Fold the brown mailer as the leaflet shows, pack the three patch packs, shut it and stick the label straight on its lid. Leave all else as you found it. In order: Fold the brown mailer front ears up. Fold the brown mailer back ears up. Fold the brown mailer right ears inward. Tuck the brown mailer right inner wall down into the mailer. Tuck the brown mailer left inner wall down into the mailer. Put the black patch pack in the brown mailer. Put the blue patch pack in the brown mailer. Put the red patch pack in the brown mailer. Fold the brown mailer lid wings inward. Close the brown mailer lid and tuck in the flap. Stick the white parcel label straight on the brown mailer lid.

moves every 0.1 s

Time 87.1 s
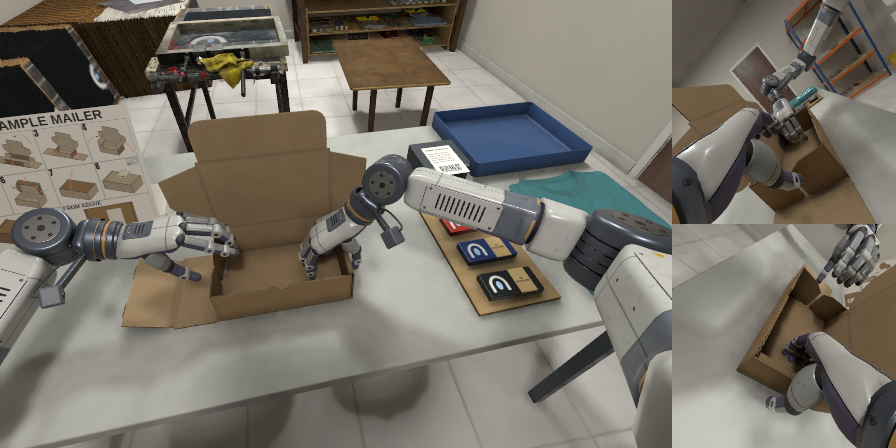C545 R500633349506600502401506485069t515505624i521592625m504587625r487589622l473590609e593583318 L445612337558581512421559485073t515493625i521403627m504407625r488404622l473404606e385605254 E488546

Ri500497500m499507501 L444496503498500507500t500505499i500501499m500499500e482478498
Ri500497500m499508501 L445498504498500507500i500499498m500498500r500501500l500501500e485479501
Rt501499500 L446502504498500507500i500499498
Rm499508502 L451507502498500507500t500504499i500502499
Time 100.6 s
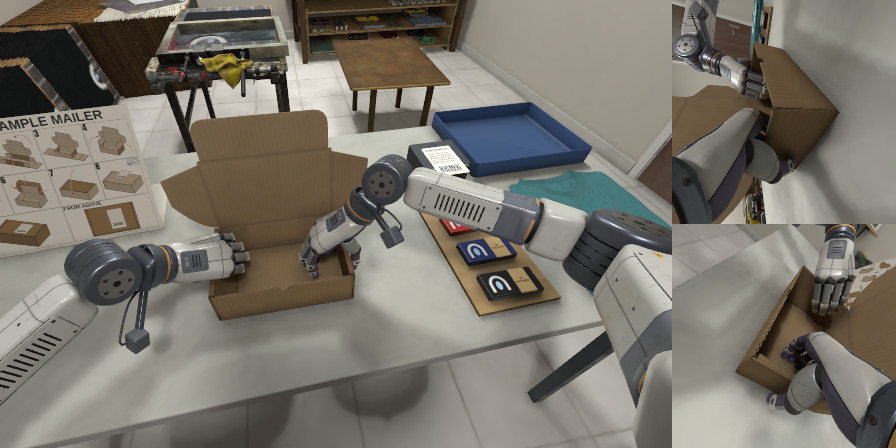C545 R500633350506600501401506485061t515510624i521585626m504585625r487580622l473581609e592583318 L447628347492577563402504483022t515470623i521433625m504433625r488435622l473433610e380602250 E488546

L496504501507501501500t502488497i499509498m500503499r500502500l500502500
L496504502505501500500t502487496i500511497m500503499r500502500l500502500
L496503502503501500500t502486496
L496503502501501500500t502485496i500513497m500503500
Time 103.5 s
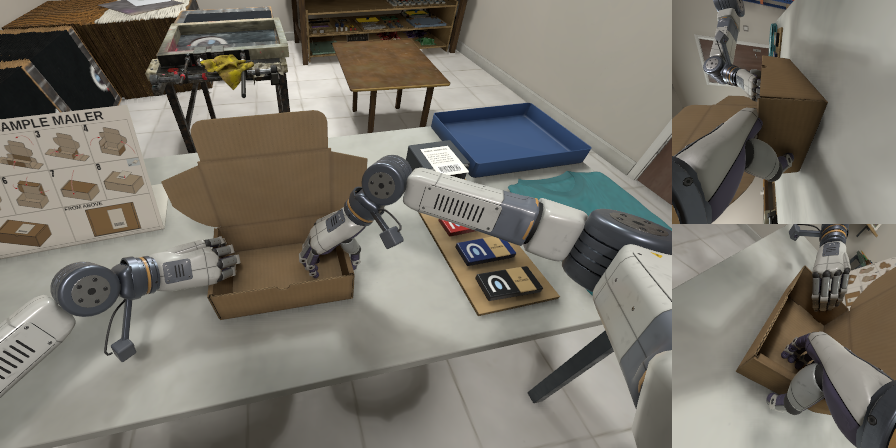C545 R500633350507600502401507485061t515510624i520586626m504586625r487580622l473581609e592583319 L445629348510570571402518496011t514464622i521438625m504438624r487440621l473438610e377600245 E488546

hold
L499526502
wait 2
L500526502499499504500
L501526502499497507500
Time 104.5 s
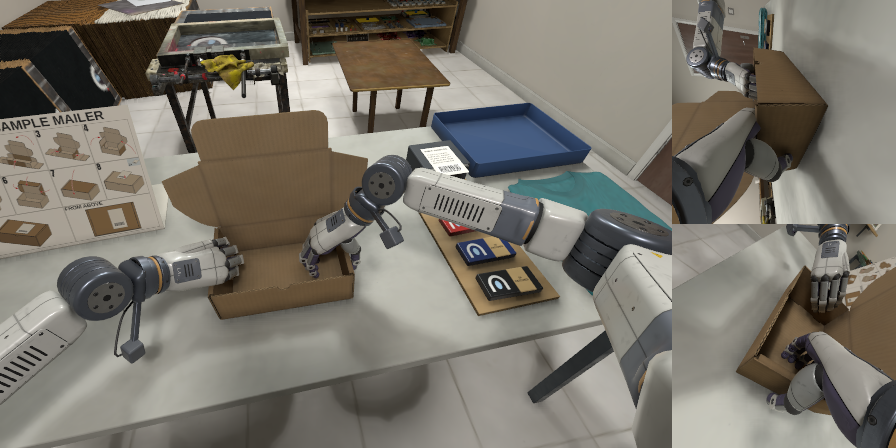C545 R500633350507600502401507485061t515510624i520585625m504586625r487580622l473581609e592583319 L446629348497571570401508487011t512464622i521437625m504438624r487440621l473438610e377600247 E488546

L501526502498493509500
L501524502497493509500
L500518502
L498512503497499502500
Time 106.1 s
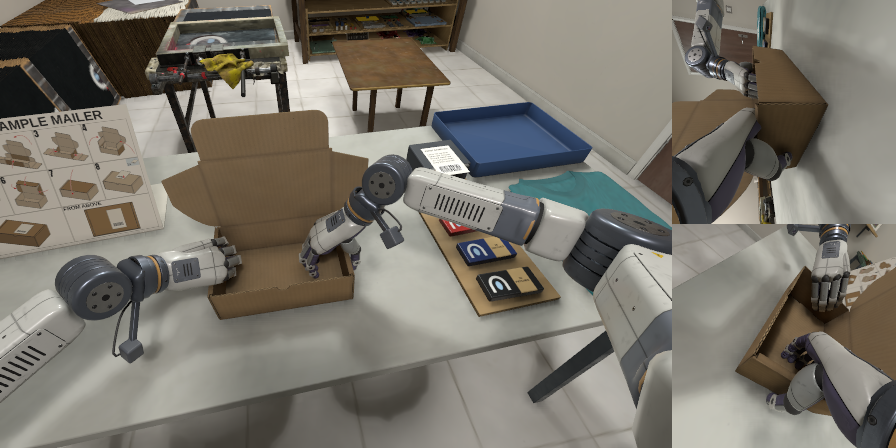C545 R500633350506600501401507485060t516510624i520585626m504585625r487580622l473581609e592583318 L445629348498572570401509488004t513462622i521444623m505442622r488442621l473438610e377599246 E488546

L501522500500501501500t507470484i499513494r500502499
L501525501500499503500
L502526501500498505500r500503499
L502527501500498506500r500505498
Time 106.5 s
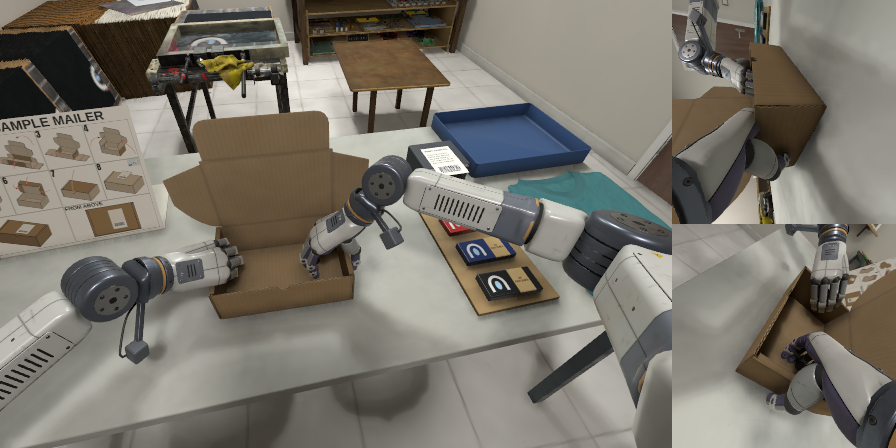C545 R500633350507600502401507485060t516510624i520585626m504585625r487580622l473581609e592583319 L445630348493572569402506484003t510461621i522443624m505441623r487441622l473438610e378601247 E488546

L503527501499497506500
L502527501499496506500r501505498
L502526501500498504500
Lt510471485
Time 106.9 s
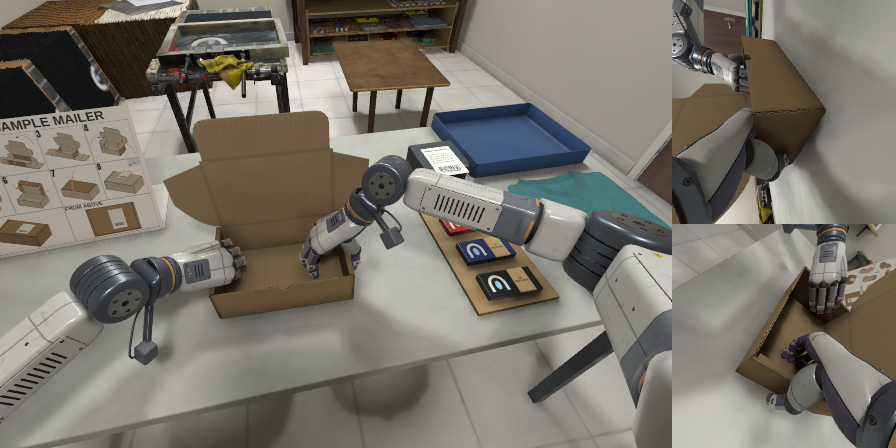C545 R500633350507600502401507485060t516510624i520585625m504585625r487580622l473581609e592583319 L445631348486572568402501479004t509461621i522444623m505442622r488441621l473438610e380603248 E488546

L500525501500502501500
hold
hold
hold
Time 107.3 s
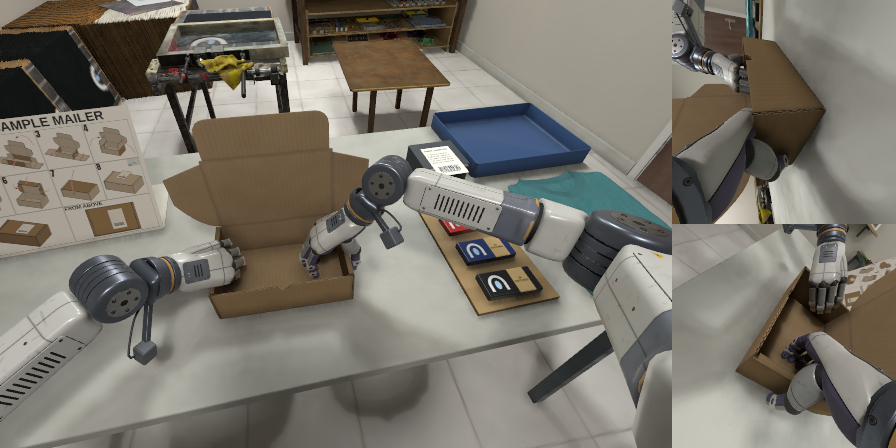C545 R500633350507600502401507485061t516510624i520585626m504586625r487580622l473581609e592583319 L445631348487573568402501480004t508462621i522444623m505442622r488442621l473438610e380603248 E488546

L501517502501503499500t510477490i499510496m500502500r500503499
L501509502501504498500t509483494i499506498m500500501r500502499
L501503502t508487496i499504499m500499501r500501500
L502498502501501502500t506491497i499502499
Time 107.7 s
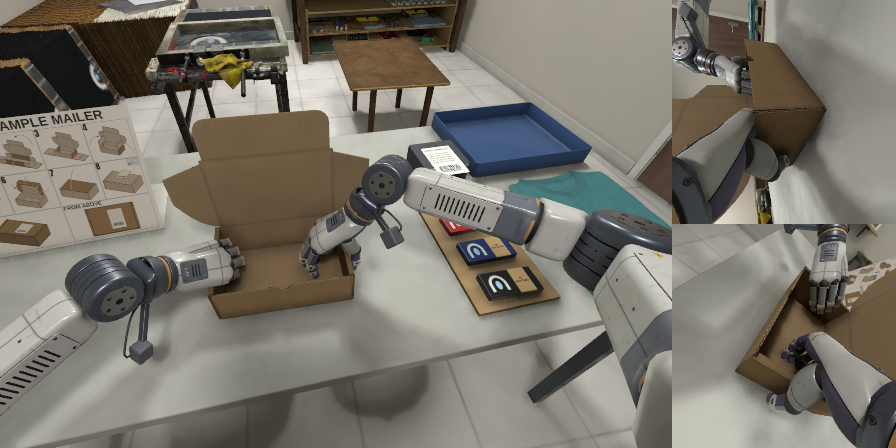C545 R500633349506600501401507485060t516510624i520585625m504585625r487580622l473581609e593583318 L446630347490573568402503482005t510463621i521444623m505442623r488442621l473438610e379602247 E488546

L502496502501499503500t501496499i500501500
L502495501501499502500t498500499i501500499m500500499r500499500l500499500
L501495499499499500500t497500499i501499499l500498500
L501495498496500499500i500499500r500498500
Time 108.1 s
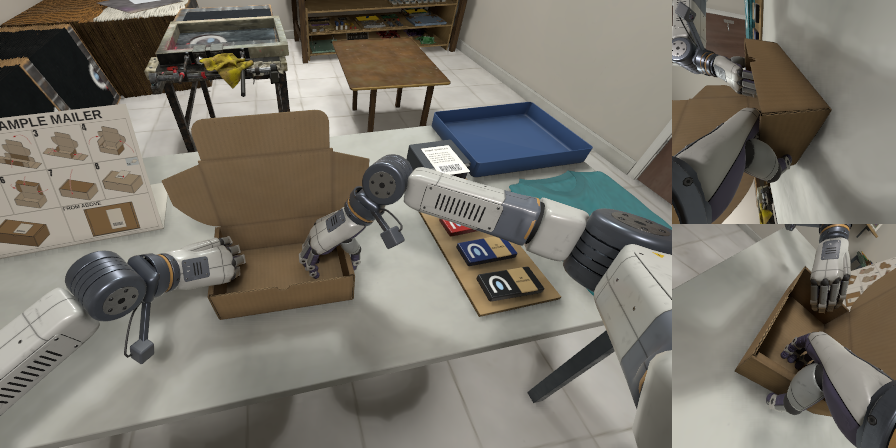C545 R500633349506600501401507485060t516510624i521585626m504585625r487580622l473581609e593583318 L446629347487573567402500480009t510466622i522443623m505441623r488441621l473437610e379602248 E488546

L501494497492500499500t499501499i500497500m500498500r500496500l500497500
L500491497489500498500t500505500i500495501m500494501r500492500l500492500
R502504501 L499482499485500497500t503508502i500493501m500493502r500492500
R502498501l500501500 L497474503482500496500t505510503i500491502m500491502r500492500l500493500
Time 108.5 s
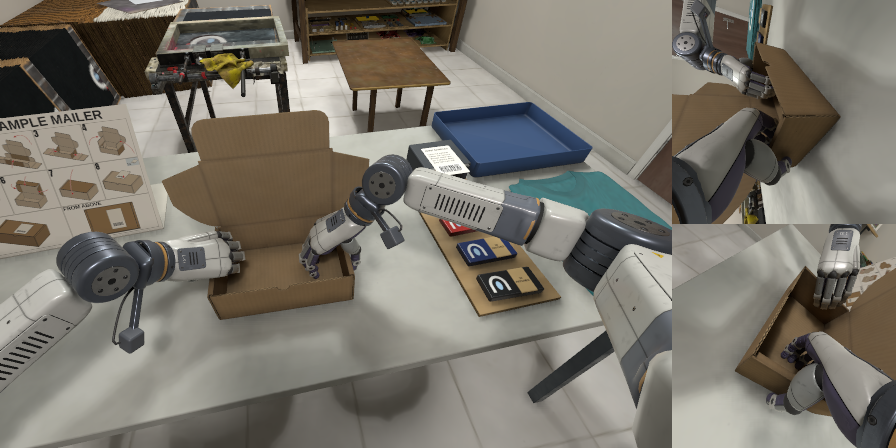C545 R500633349507600501401507485061t516510624i521585626m504586625r487580622l473581609e593583318 L446624345489582556402500480018t510470622i522438624m504436623r488434621l473430610e379598253 E488546

R501486502500499497500t499499500i500499500r500502500l500502501 L497470504480500496500i500493501
R500472503501498497500t499498501i500501500m500501500r500505500l500503501e498483508 L497470503479499496500t503507501i500492501m500493501r500494500l500495500
R500458502501498497500t500497501i500503500r500507500l500507500 L494472500481497496500
R502451502501499497500t500498500 L490477498483495496500t501505500i499494500m500495500r500495500l500495499
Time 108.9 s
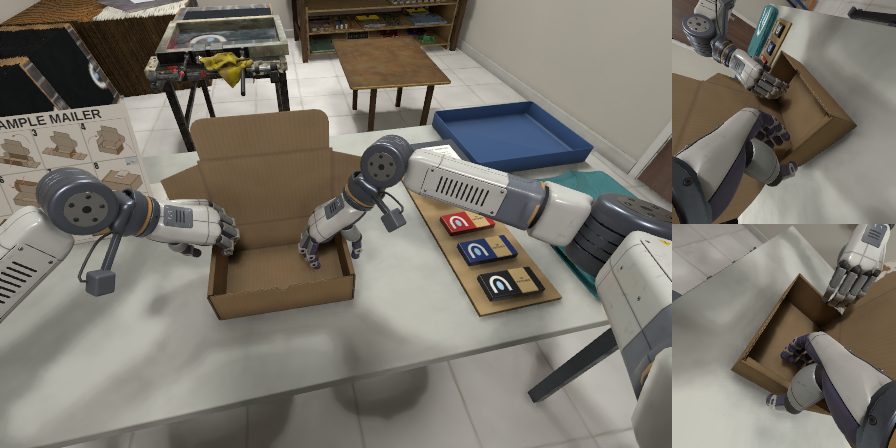C545 R501623350510599502402511483063t515508625i521585626m504587625r487584622l472586610e592577320 L445613345493595532402500479036t514479624i522428625m504428625r488427621l472425610e380591264 E488546

R508452502500502498500l500503500 L486483495486492496500t501504500i499495500m500495500r500496500l500496499e495486504
R516461500500507498500l500501500 L483490493489490496500t501505500i500495500m500494500r500495500l500495500
R526477498501513499500 L481493492491489496500t500505500i500495500m500495500r500495500l500495500
R531491495501517501500 L482494492492489497500t500505500i500495500m500495500r500495500l500495500
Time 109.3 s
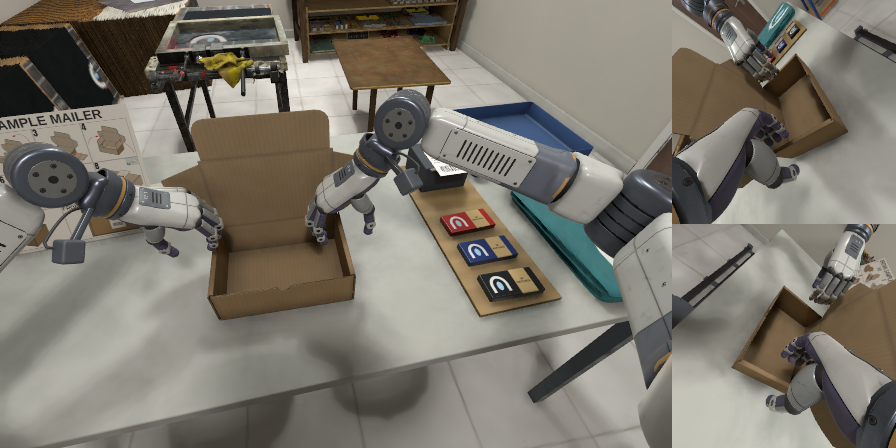C545 R507607350513599502401513492065t515507624i521587626m504587625r487587622l472589609e597570320 L439607341496599515406501467047t515484624i521422625m504422625r488421621l472419609e378587263 E488546

R534500495501519502500 L482495492492489497500t500505500i500495500m500495500r500495500l500496500
R534502496501520502500 L483495492493489497500t500505500i500495500m500495500r500495500l500496500
R533502496501520501500 L485496493493490497500t500504500
R533501495501520501500t500499500r500501500 L487497494494492498500t500503500i500497500m500497500r500497500
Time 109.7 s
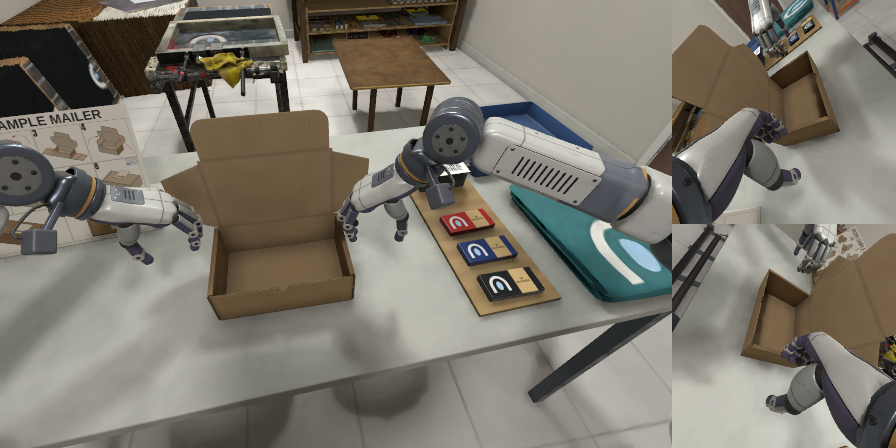C545 R520607348511599500402510519065t515507624i521587626m504587625r487587622l472590609e611568309 L432605338499600504412501453059t515490624i521416625m504416625r487416621l472414609e374585259 E488546

R533501494501520502500 L491498496496495499500t500502500l500498500
R534501495501520502500 L494499498498497500500
R534501495501520502500 L497499499499498500500
R534501496501520501500i500501500m500501500l500501500
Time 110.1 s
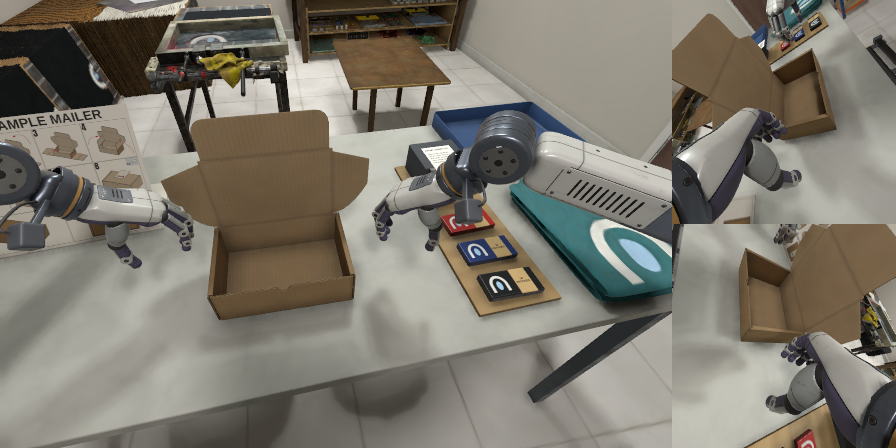C545 R534607346508600499411507545065t515506624i521587626m504587625r487588622l472590609e623565297 L429605337500600500415500448062t515492624i521415625m504415625r487414621l472412609e373584258 E488546

R534501495501520501500 L500500500
R533501495501519501500
R534501495501519502500
R534501496501519502500t500499500r500501500
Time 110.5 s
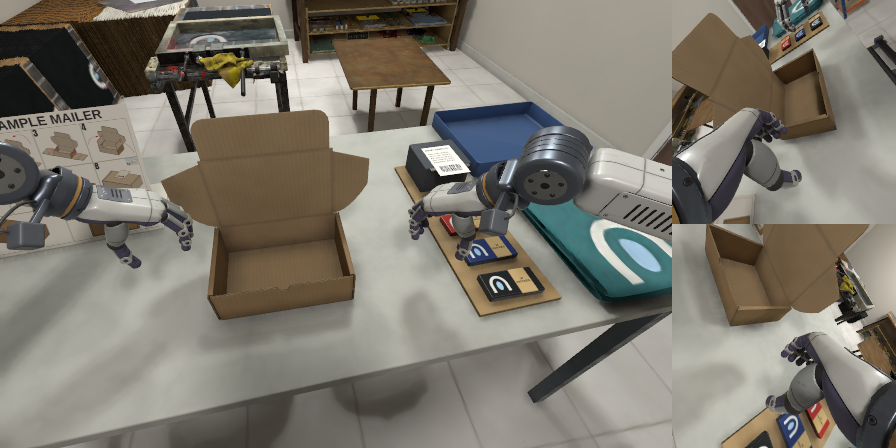C545 R547607344506600499427505568066t515506624i521587626m504588625r487588622l473589609e632560284 L429604337500600500415500448062t515492624i521415625m504414625r487414621l472412609e373584258 E488546

R534500495501520501500
R533500495501520501500
R533501495501520501500
R534501495501519502500i500501500
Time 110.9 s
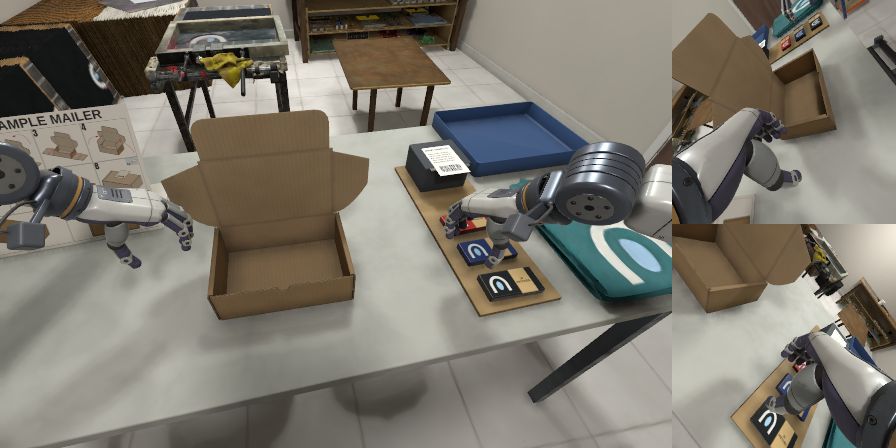C545 R561608342503600499448502586067t515506624i521587626m504588625r487589622l473589609e637554270 L429605337500600500415500448062t515492624i521415625m504414625r487414621l472412609e373584258 E488546

R534502495501519502500
R535504495501520502500
R536511496501519501500e504488474
R537518498501516501500
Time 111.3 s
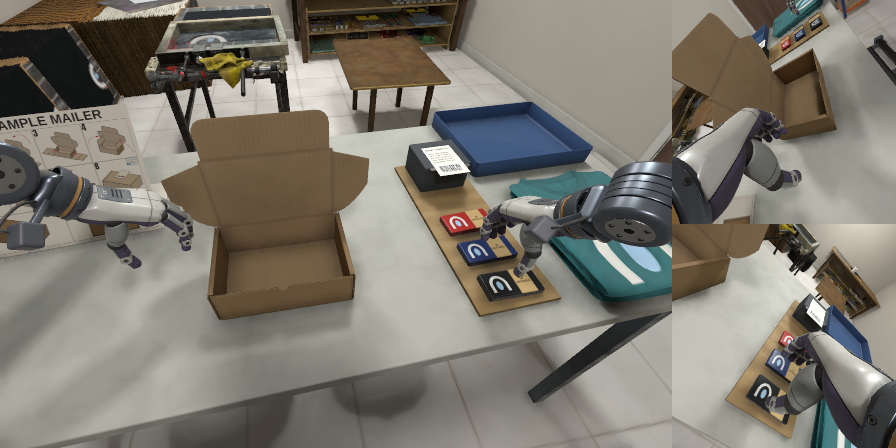C545 R575610340501600500473500596067t515506624i521588626m504588625r487589622l473589609e639547259 L429605337500600500415500448062t515492624i521415625m504414625r487414621l472412609e373584258 E488546

R530525500500510501500
R521528501500505500500
R511523502
R507515502
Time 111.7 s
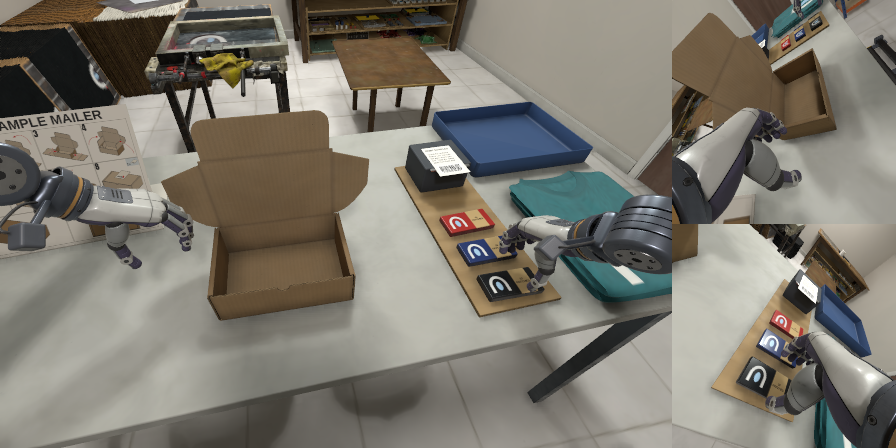C545 R584620340500600500483500599067t515506624i521588626m504588625r487589622l473589609e640546255 L429605337500600500415500448062t515492624i521415625m504414625r487414621l472412609e373584258 E488546

R503507501
hold
hold
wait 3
R500499499 L500500499
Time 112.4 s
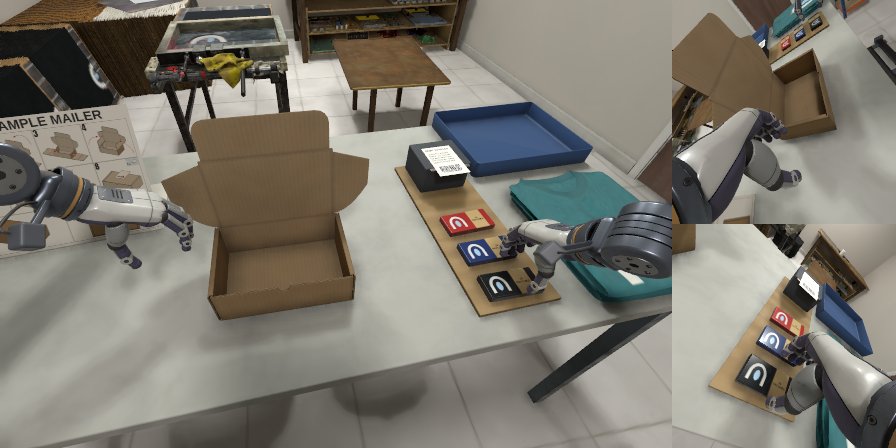C545 R585621340500600501483499599067t515506624i521588626m504588625r487589622l473589609e640546256 L429605337500600500415500448062t515492624i521415625m504414625r487414621l472412609e373584258 E488546

R500498498
L500500499
hold
hold
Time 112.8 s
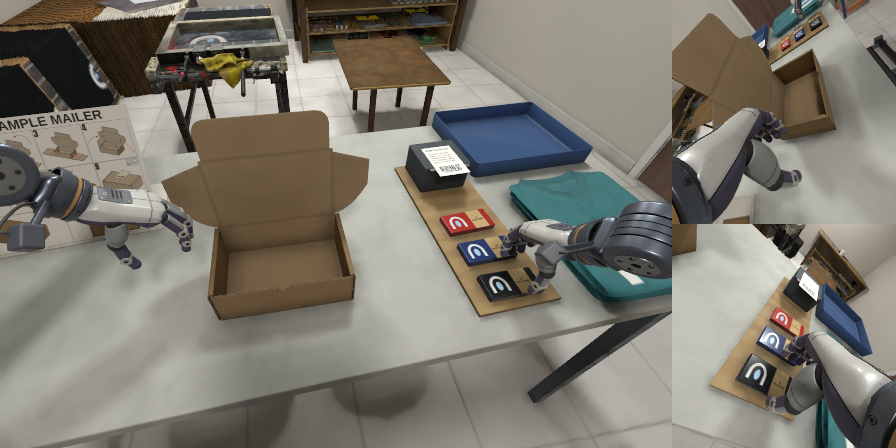C545 R585621340500600501483499598067t515506624i521588626m504588625r487589622l473589609e640545255 L429605336500600500415500448062t515492624i521415625m504414625r487414621l472412609e373584258 E488546

L500500500
R500502500
R500504500
R500508501t500503500m500499500r500499500l499500500
R500513501t500507500i500498500m500498500l499500500
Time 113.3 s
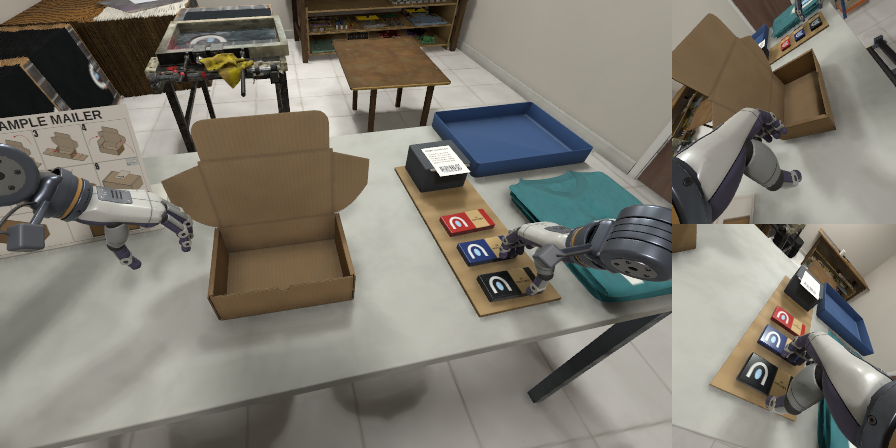C545 R585623340500600501483499598066t515507624i521588626m504588625r487588622l472589609e640546256 L429605336500600500415500448062t515492624i521415625m504414625r487414621l472412609e373584258 E488546

R499517501t500501500i500501500m500499500r500498500l500499500
R499519500t500505500i500498500m500498500
R500517500t500498500i500498500l500502499
R500513500r500499500l499503499
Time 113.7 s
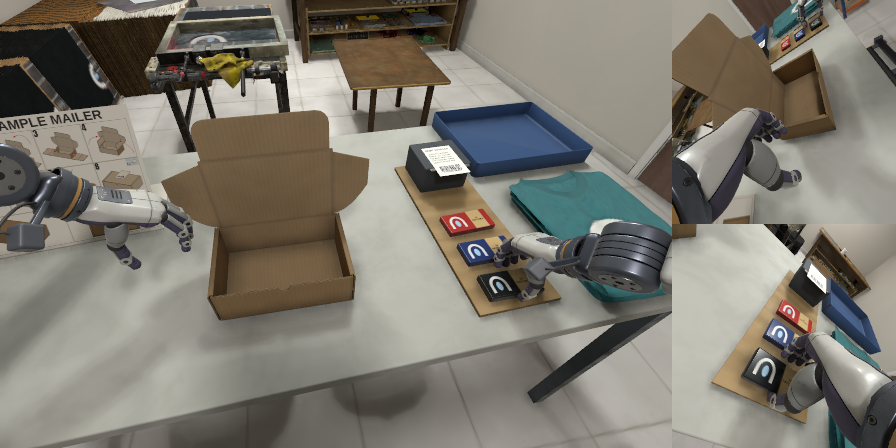C545 R585630340500600500483500599061t515510624i521586626m504586625r487587622l473585610e639548259 L429605336500600500415500448062t515492624i521415625m504414625r487414621l472412609e373584258 E488546

R500508500
hold
hold
R500500500
Rt500510500i500491500m500490500r500489500l499495499
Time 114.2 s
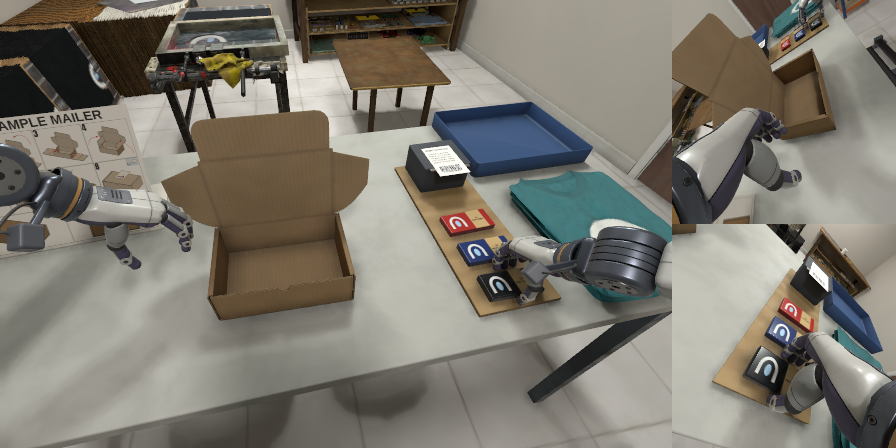C545 R585632340500600501483499598062t515508624i521586626m504585625r487586622l473585610e639548259 L429605336500600500415500448062t515492624i521415625m504414625r487414621l472412609e373584258 E488546

Rt500503500i500500499m500499500r500495500l499498499
Rt500508500i500498500m500498500r500495500l500497499
Rt501511499i500497500m500499499l500499499
R500498500
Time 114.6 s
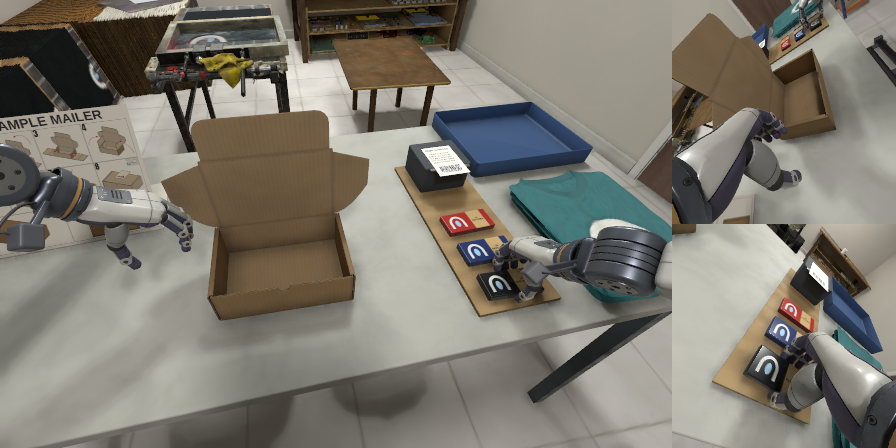C545 R585632340500600501483499598052t515515625i521582626m504582625r487581622l473581610e639548260 L429605336500600500415500448062t515492624i521415625m504414625r487414621l472412609e373584258 E488546

R500494500t500511498i500494499m500495499l500497500
R500486500i500494499r500498500l500497500
R500476500m500495500
R498465500t499511499
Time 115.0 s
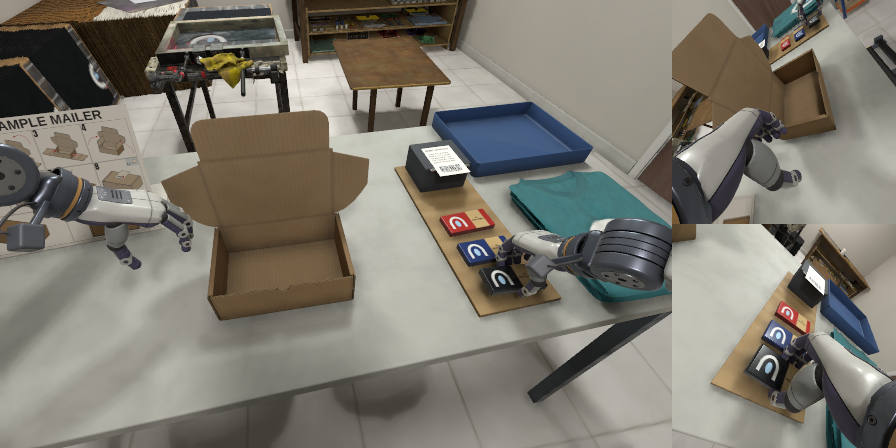C545 R585626340500600501483499599050t516515624i521581625m504581625r487580622l473578609e639547257 L429605336500600500415500448062t515492624i521415625m504414625r487414621l472412609e373584258 E488546

R495456501r501498499
R486455503
R471462506
R457475508499499500500
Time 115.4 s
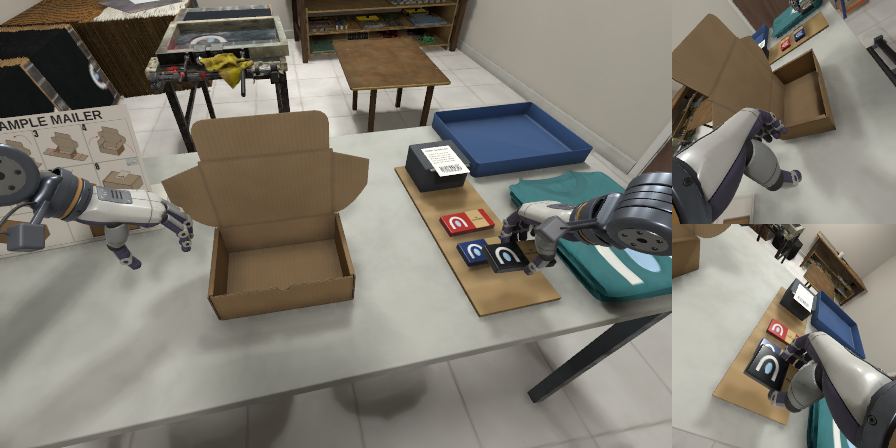C545 R579610341500600501483499599050t515515624i521581625m504580626r488580621l473577609e639546257 L429605336500600500415500448062t515492624i521415625m504414625r487414621l472412609e373584258 E488546

R448488510
R445497511
R444500511
R444500511500499500500e474528559
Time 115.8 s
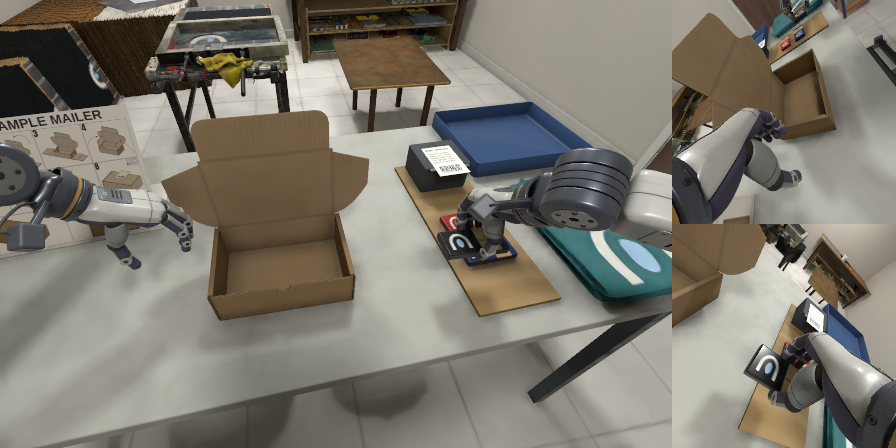C545 R558607345500600500482500598050t515515624i521581625m504580626r488580621l473577609e634558278 L429605336500600500415500448062t515492624i521415625m504414625r487414621l472412609e373584258 E488546

R443500511
R444500511
R444500510
R444500509501499500500
